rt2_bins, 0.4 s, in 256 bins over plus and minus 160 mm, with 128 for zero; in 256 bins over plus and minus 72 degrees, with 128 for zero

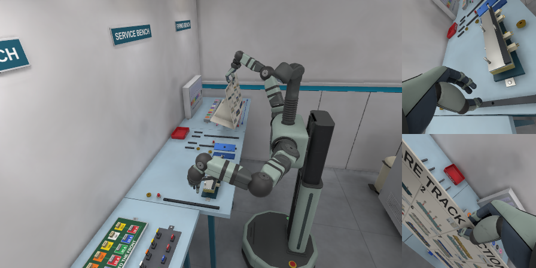R 420 -481 385, -25 0 -97, 97 0 -25, 0, tips 12 31 104, 18 41 105, 4 42 105, -10 40 102. L 471 370 107, -1 -1 -100, -52 85 0, 18, tips 13 -24 105, 20 -55 106, 5 -55 105, -8 -34 55. Base. Camera 205 1120 842, 25 -84 -48, -96 -26 -6

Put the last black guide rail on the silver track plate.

0 128 128 128 128 128 128 255 128 128 128 128 128 128 128 128 128 128 128 128 154 129 85 129 128 83 199 128 128 128 128 128 128 128 128 128 128 128 128 128 128 128
